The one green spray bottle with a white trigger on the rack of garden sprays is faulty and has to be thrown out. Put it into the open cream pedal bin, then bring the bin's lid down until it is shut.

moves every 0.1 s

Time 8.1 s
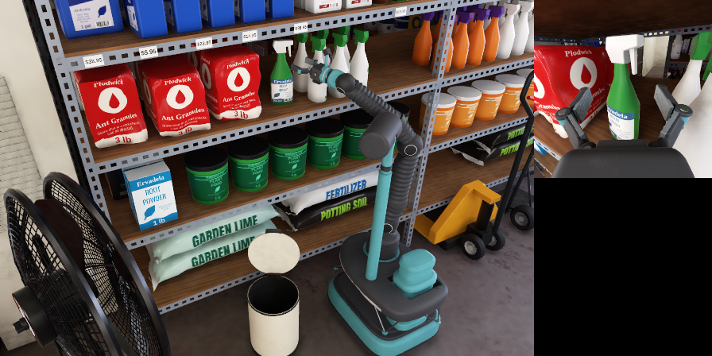C533 R528649703422482560561500579096e645725655

R468491520
R473492518
R477494517
R482495514
R486496511
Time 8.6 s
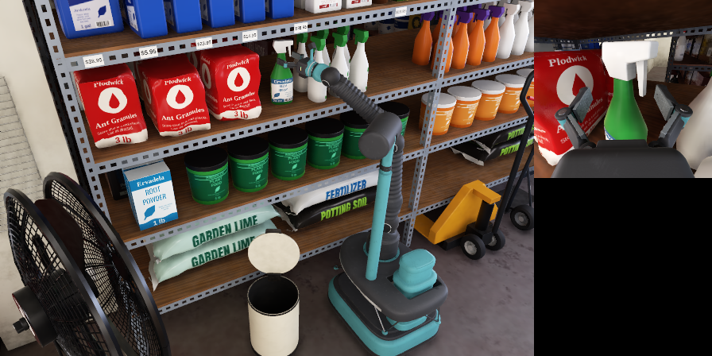C533 R515645712422482560561500579096e627725659

R491497508
R494498506
hold
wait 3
R500500500500500500460
R500500500500500500460
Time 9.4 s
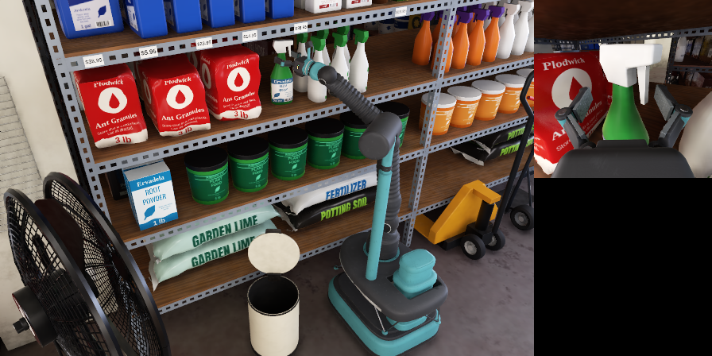C533 R513645714422481560561500579096e622725660

R500500500500500500460
hold
R500499500500500500460
R500499500500500500460
R500500500500500500471
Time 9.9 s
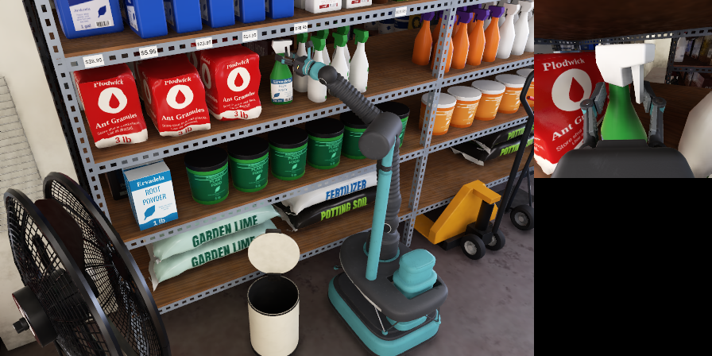C533 R513644714423481560561500579056e622725660

R499501500
hold
hold
hold
hold
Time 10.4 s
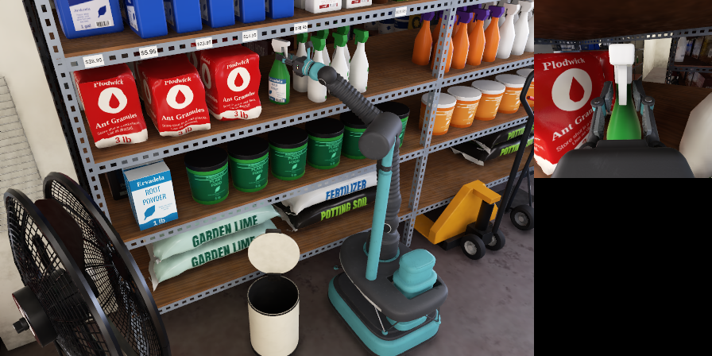C533 R513645714422481560561500579033e622725660

R501500500
R500505501
R499511502
R499510502
hold
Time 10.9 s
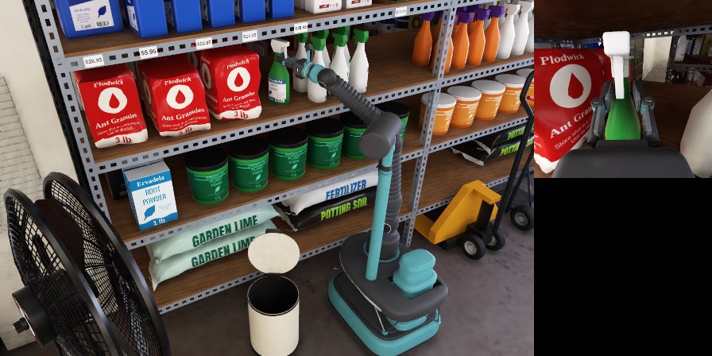C533 R513647714423481560561500579033e625725660

hold
R499501501500500500492
hold
hold
hold
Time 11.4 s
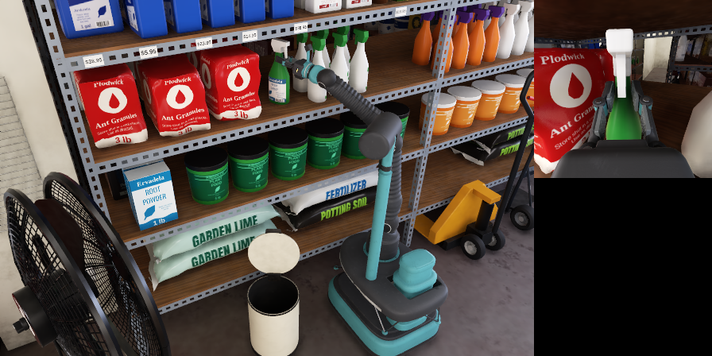C533 R512648714422480560561500579028e625725660

hold
hold
R505491497501500501490
R512484490502498502490
R523481475502494503490
R530485463501490503500
